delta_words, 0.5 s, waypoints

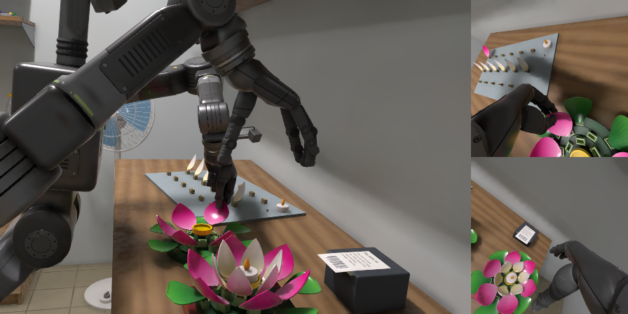R 49 123 610, 0 100 0, 97 0 25, 96, tips 15 -12 123, 21 106 124, 4 106 125, -13 107 122, -28 104 102. L -16 338 1034, -12 95 -28, -35 -31 -89, 0, tips 15 -38 124, 24 -51 125, 6 -51 125, -10 -43 56, -22 -42 51. Base. Camera 425, 1 21 98, 100 -6 0

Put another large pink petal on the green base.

R right 0 tipaway 0t500500500 L down 12 near 1 cw 1 tipright 1t501493497i499504499m500503498r500500500l501501501 B500500500
